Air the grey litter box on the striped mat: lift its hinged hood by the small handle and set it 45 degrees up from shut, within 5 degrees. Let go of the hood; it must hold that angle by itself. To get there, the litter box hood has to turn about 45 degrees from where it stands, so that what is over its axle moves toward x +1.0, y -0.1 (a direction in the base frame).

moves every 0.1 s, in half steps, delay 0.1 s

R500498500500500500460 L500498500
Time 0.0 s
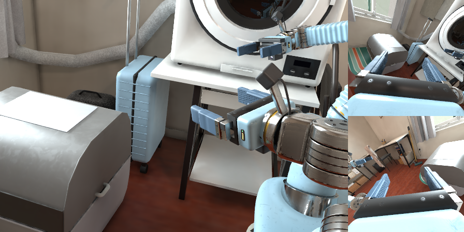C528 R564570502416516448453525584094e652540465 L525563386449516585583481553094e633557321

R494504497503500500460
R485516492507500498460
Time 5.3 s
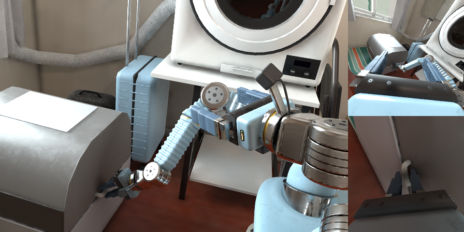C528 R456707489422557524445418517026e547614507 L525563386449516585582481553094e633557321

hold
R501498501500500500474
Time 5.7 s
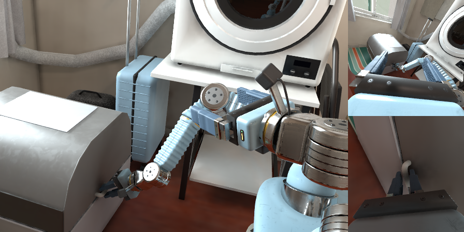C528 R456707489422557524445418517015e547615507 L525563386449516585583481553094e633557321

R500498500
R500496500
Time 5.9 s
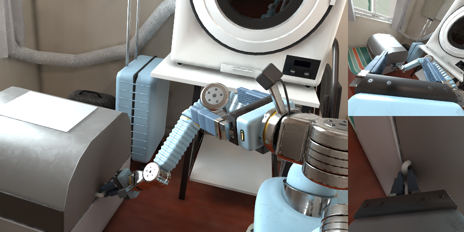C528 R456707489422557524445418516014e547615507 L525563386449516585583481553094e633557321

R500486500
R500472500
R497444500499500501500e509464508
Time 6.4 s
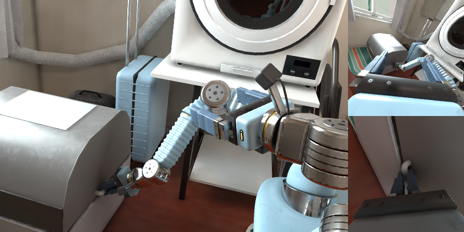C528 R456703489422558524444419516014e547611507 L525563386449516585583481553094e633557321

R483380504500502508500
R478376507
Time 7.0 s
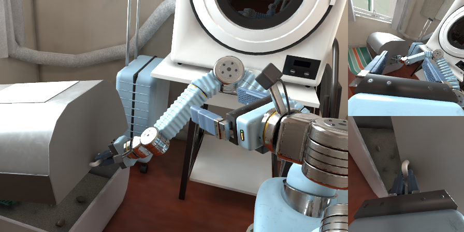C528 R451672491421556524446417516014e553589506 L525563386449516585583481553094e633557321

R453386514502502507500
R447388514502502507500
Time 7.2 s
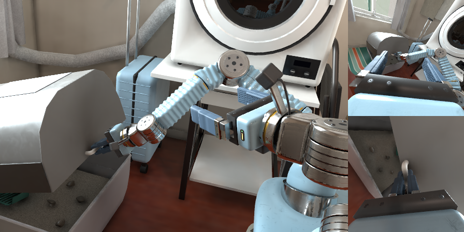C528 R447661492420555524447417515014e555584504 L525563386449516585583481553094e633557321

R443390516502500507500
R439392518502500507500e492492479
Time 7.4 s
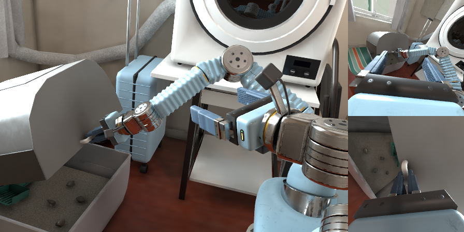C528 R443651493420554525448416515014e556579501 L525563386449516585583481553094e633557321

R434396519502500507500e488504481
R432400519502500507500
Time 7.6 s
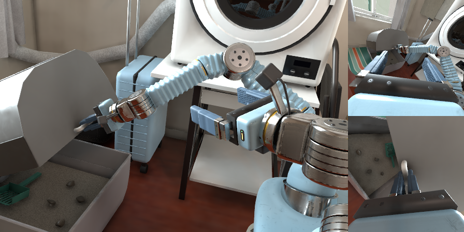C528 R437641495419553525449415515014e556578499 L525563386449516585582481553094e633557321

R428404521503500508500
R432414519
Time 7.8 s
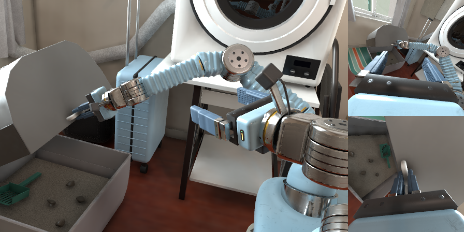C528 R429630498418552525450415515013e552580495 L525563386449516585582481553094e633557321

R437426516502498507500
R454446512
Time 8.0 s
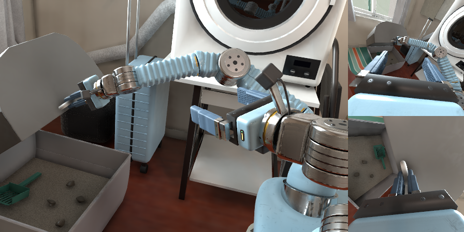C528 R424624499418552526451414515014e551582494 L525563386449516585582481553094e633557321

R469464507
R483480504
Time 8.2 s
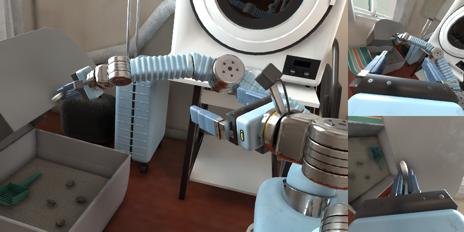C528 R418618501418551525452414515014e546588491 L525563386449516585582481553094e633557321

hold
hold
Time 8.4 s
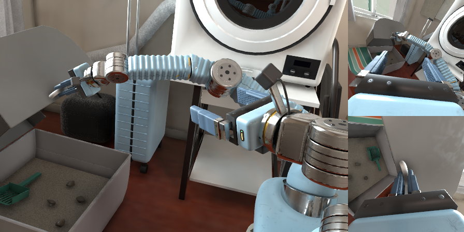C528 R417617501417550525452414515014e546589490 L525563386449516585582481553094e634557321

hold
hold
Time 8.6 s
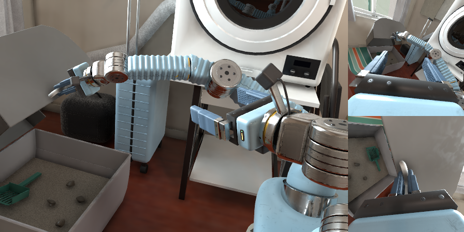C528 R417616501417550526453413515014e546589490 L525563386449516585582481553094e633557321

R500500500501498501540
R501500499501498501540
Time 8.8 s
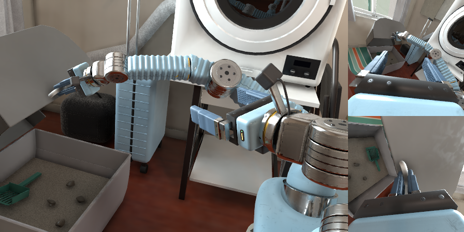C528 R417616501417550526453413515014e546589490 L525563386449516585583481553094e633557321

R501500499501498501540
R501500501501500501540
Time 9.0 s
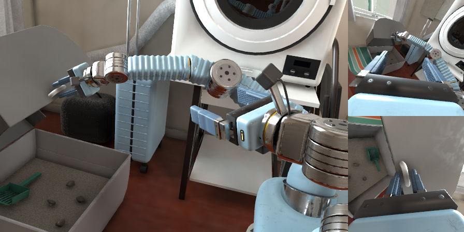C528 R417617501417549525453413514036e546589490 L525563386449516585583481553094e633557321

R501498501500500500540
R501498501500500500536
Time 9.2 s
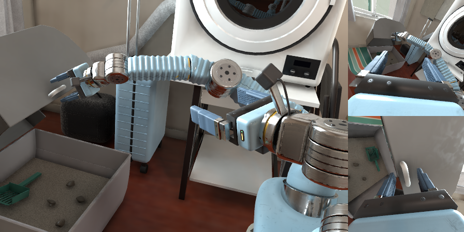C528 R417617501417549525453413514065e546589490 L525563386449516585583481553094e633557321

R501496501
hold
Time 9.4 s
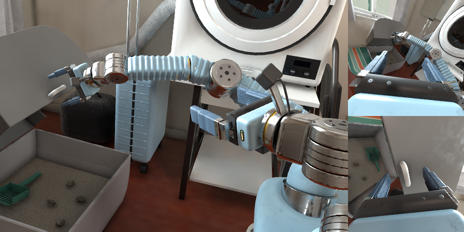C528 R417617501417549525453413514093e546589490 L525563386449516585583481553094e633557321

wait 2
R503496500
R504496498
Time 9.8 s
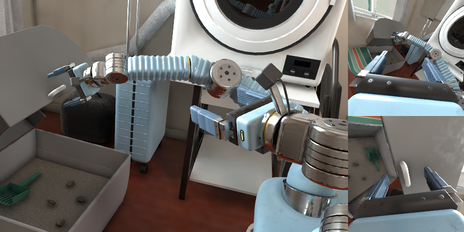C528 R417617501417549525453413514094e546589490 L525563386449516585583481553094e633557321

R514490496
R525482493
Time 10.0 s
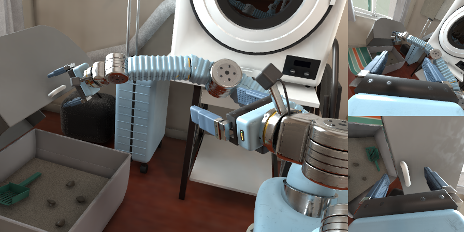C528 R417617501417549525453413514094e546589490 L525563386449516585583481553094e633557321

R540472488
R554464484
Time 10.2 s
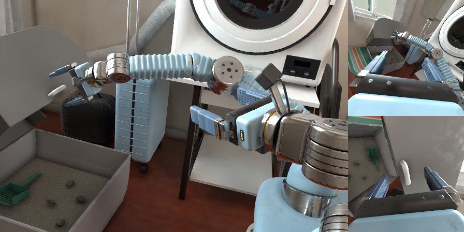C528 R419615500417549525453413514094e548586492 L525563386449516585583481553094e633557321

R566460484
R571458480
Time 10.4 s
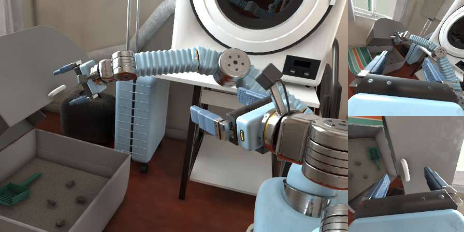C528 R424612499416549525453413514094e552579494 L525563386449516585583481553094e633557321

R564462482
R550470486
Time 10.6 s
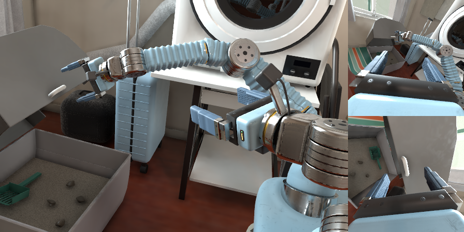C528 R431608497416548525454412514094e558572495 L525563386449516585583481553094e633557321

R532480491
hold
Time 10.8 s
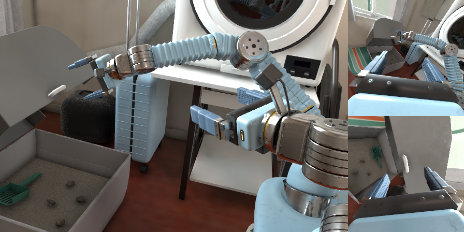C528 R436605495416548525454413514094e563567496 L525563386449516585583481553094e633557321

hold
hold
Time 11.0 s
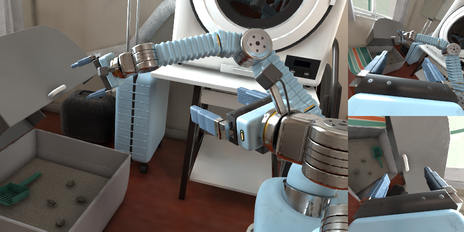C528 R438604495416549525453413514094e564565496 L525563386449516585583481553094e633557321

hold
R503496500
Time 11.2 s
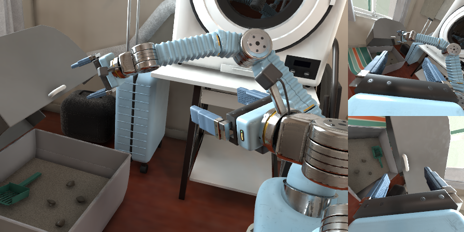C528 R437605495417549525453413514094e564565496 L525563386449516585583481553094e633557321

hold
hold
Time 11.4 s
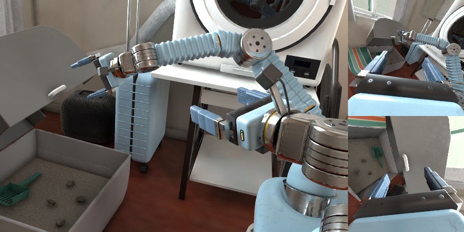C528 R438605495417549525453413514094e564565496 L525563386449516585583481553094e633557321

hold
hold
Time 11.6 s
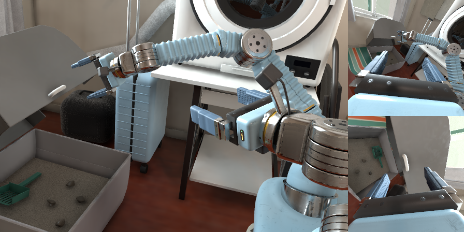C528 R438604495417549525453413514094e564565496 L525563386449516585583481553094e633557321

hold
hold
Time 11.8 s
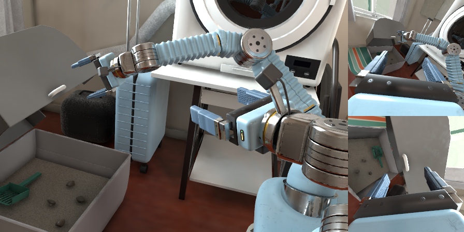C528 R438604495417549525453413514094e564565496 L525563386449516585583481553094e633557321

done
